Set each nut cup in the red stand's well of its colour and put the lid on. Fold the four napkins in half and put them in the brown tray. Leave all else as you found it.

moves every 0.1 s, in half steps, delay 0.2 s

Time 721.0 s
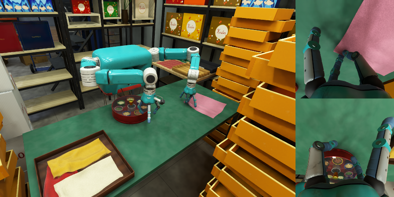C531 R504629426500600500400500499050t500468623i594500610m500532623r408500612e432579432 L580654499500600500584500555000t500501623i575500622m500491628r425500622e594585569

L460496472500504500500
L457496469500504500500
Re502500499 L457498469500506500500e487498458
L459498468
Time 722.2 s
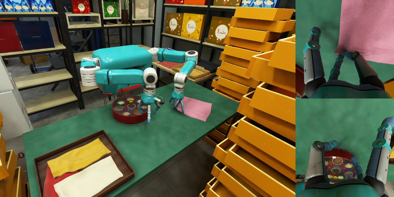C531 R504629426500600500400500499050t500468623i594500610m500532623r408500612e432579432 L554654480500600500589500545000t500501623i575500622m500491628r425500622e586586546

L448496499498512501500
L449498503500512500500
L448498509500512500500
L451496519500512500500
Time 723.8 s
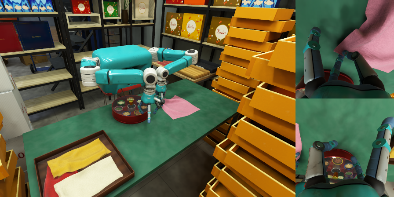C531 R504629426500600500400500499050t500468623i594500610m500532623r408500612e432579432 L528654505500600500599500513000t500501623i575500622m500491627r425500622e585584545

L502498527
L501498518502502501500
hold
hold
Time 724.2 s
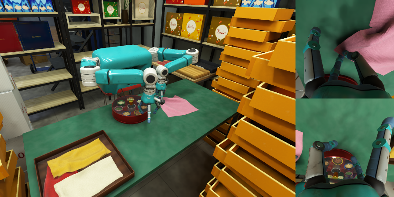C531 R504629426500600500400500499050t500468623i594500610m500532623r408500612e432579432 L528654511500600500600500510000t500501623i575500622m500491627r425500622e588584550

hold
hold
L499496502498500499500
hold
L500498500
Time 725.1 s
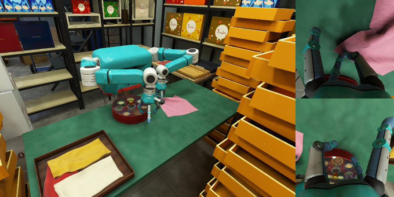C531 R504629426500600500400500499050t500468623i594500610m500532623r408500612e432579432 L529654512500600500600500509000t500501623i575500622m500491627r425500622e588584551

R539514538500492500500t500512497i501500499m500483494r498500498
R545516547500490500500t500496502i505500495m500507503r494500495
R551516551500488500500t500495502i503500497
R551518551498486501500
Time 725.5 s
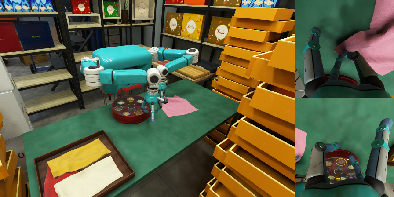C531 R510631431500600500400500495030t500476621i592500612m500520620r409500613e437580434 L529654512500600500600500509000t500501623i575500622m500492627r425500622e588584551

R551518551498486499500i503500497r498500498
R554518553499488498500
R551520551500488500500i503500497
R549526552500486500500
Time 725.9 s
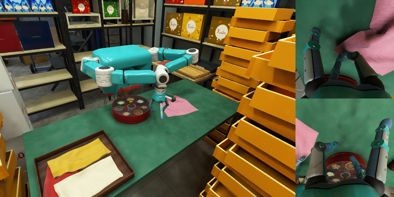C531 R521636442500600499401500485042t500472623i592500612m500527623r404500608e449582440 L529654512500600500600500509000t500501623i575500622m500492627r425500622e588584551

R547530551498486499500
R544532549495488497500
R542536550495488497500
R537534545498488499500
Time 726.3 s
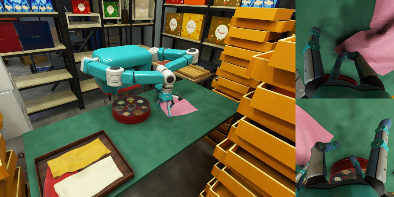C531 R532642453500600499403499476043t500471623i591500613m500528623r404500608e460586449 L529654512500600500600500509000t500501623i575500622m500492627r425500622e588584551

R530528537498488499500
R523520527498492499500
R516514518498496499500
R507506510499498498500
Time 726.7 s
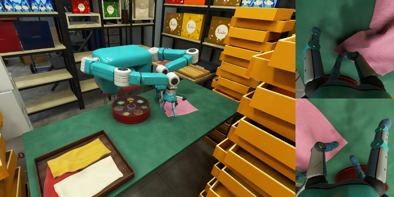C531 R540649462501600497405500467043t500471623i591500613m500528623r404500608e468590457 L529654512500600500600500509000t500501623i575500622m500492627r425500622e588584551

R502500506
hold
hold
hold
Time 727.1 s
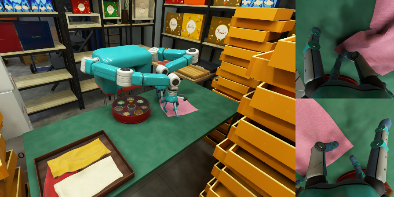C531 R542651464502600496406500465043t500471623i591500613m500528623r404500608e470591460 L529654512500600500600500509000t500501623i575500622m500492627r425500622e588584551

hold
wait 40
R498500501
R498504501
R501508502
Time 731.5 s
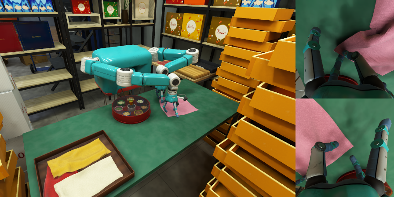C531 R542651464502600496406500465043t500471623i591500613m500528623r404500608e470591460 L529654512500600500600500509000t500501623i575500622m500492627r425500622e588584551

R501512502
R499514502
R498514501
R499514502
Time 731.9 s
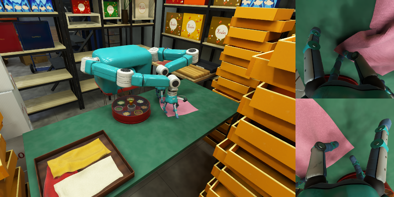C531 R542654464501600496406500465043t500471623i591500613m500528623r404500608e470593460 L529654512500600500600500509000t500501623i575500622m500492627r425500622e588584551

R501514502
R500512500
R498508501
R499506502
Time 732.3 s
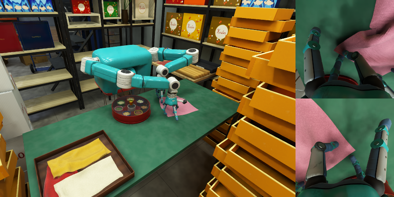C531 R542658465502600496406500465043t500471623i591500613m500528623r404500608e470595460 L529654512500600500600500509000t500501623i575500622m500492627r425500622e588584551

R499504502
hold
hold
hold
Rm500501501
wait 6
Rt500499501m500502501
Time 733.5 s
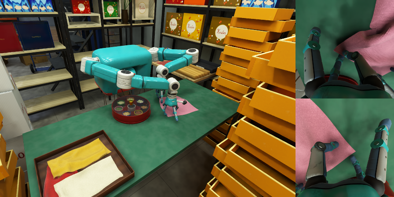C531 R542658464502600496406500466043t500472623i591500613m500528623r404500608e470595461 L529654512500600500600500509000t500501623i575500622m500492627r425500622e588584551

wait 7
Rm500502501
hold
hold
Rt500498500
hold
hold
Rm500503501
hold
hold
Rt500499501
hold
Rm500504501
hold
hold
hold
Rt500498501
hold
hold
hold
hold
R501504502t500503500i505500496m500498501
R503504503t500505500m500496500
R506504505t500505500m500495500
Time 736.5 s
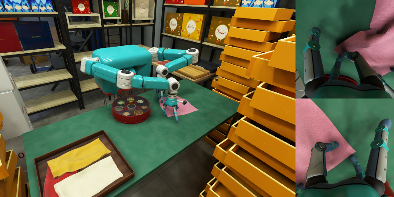C531 R542658464502600496406501466043t500472623i591500613m500529623r404500608e470595461 L529654512500600500600500509000t500501623i575500622m500492627r425500622e588584551

R506506505t500506500m500494500
R506506505t500506499
R506506505t500506499m500493499
R508506506t500506500m500497499
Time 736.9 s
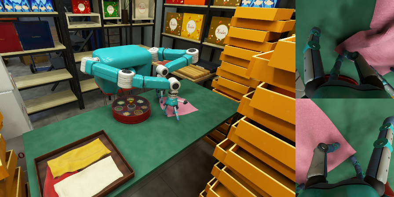C531 R543658465501600496406500465040t500477624i596500609m500531624r404500608e471595462 L529654512500600500600500509000t500501623i575500622m500492627r425500622e588584551

R508506506t500505500
R508506506t500505500m500497499
Rt500505500m500497499
R506504505t500505500m500497499
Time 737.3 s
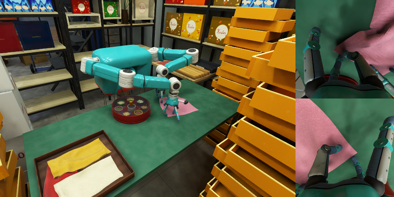C531 R544658465501600496406499465037t500484623i596500609m500534624r404500608e472596464 L529654512500600500600500509000t500501623i575500622m500492627r425500622e588584551

Rt500505500m500498499
Rt500505500
Rt500505500
R498504501t500506497m500491498r501500501
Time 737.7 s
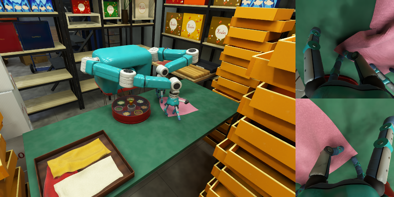C531 R545658466502600496406500465031t500489623i596500609m500534623r404500608e473596465 L529654512500600500600500509000t500501623i575500622m500492627r425500622e588584551

Rt500516490i498500502m500475491r504500504
Rt500524482i495500504m500464481r505500504
R498498501t500521484i493500505m500468481r505500504
Rt500515489i494500504m500477487r505500504
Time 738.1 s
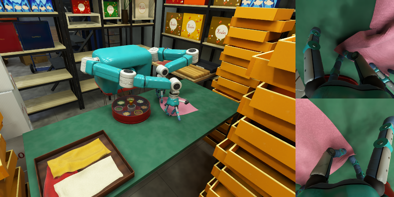C531 R545659466502600496406500465004t500501618i595500610m500518619r405500610e473596465 L529654512500600500600500509000t500501623i575500622m500492627r425500622e588584551

Ri495500504r505500504
Rt500516488i494500504m500476486r505500504
Rt500517486m500475484r506500504
Rt500519485i494500503m500474483r504500503
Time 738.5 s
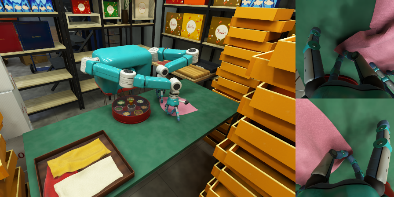C531 R545659466501600496406500465000t500503618i588500615m500516618r411500615e473596465 L529654512500600500600500509000t500501623i575500622m500492627r425500622e588584551

R499496502i494500503
Ri494500503m500473482r502500501 L501496502
R496492501t500519484i494500503m500472481r501500500 L501494502
R496490501 L501490502
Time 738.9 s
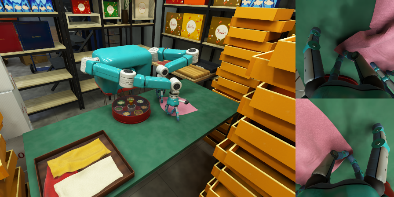C531 R545659466501600496406500465000t500504619i580500619m500517619r415500618e473596465 L529654512500600500600500509000t500501623i575500622m500492627r425500622e588584551

R497488503r503500501 L501488502
R497486505r505500503 L503488503
R497482503r506500503 L505486503
R496478501500504500500 L505482503
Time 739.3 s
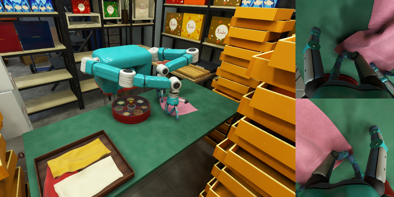C531 R545657466502600496406500465000t500504619i576500622m500517620r418500619e472595465 L529652512500600500600500509000t500501623i575500622m500492627r425500622e588583552

R496476501499506498500 L505480503
R497474503499506498500r502500501 L505478503
R499476502501506498500 L505480503
R499478502501504498500 L503482503
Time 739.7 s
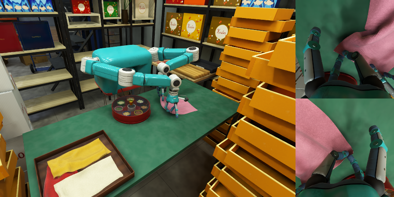C531 R544653466502600496405501468000t500504619i575500622m500517620r423500621e472593463 L530649513500600500600500509000t500501623i575500622m500492627r425500622e589581554

R498480501499504498500 L503484503
R496486501 L502488501
R499490502500502500500 L502492501
hold
